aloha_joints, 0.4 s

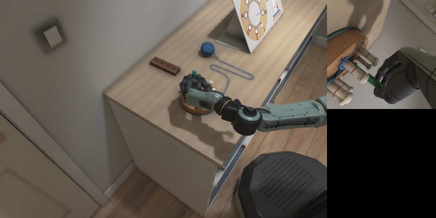R joints -63 -3 100 -82 -59 -14, 500 305 922, 85 -52 0, 52 85 -9, 12, tips 19 40 148, 31 72 149, 8 70 150, -13 51 68. Torso joints 643. Base. Camera 34 712 1539, 54 -30 -79, -58 -81 -9
[-1.104, -0.049, 1.743, -1.425, -1.025, -0.253, 0.10, 0.019, 0.040, 0.148, 0.031, 0.072, 0.149, 0.008, 0.070, 0.150, -0.013, 0.051, 0.068, 0.643, 0.000, 0.000, 0.000]

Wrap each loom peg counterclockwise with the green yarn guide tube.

[-1.204, -0.032, 1.719, -1.450, -1.125, -0.229, 0.00, 0.020, 0.057, 0.143, 0.030, 0.065, 0.147, 0.008, 0.061, 0.146, -0.013, 0.051, 0.068, 0.643, 0.000, 0.000, 0.000]
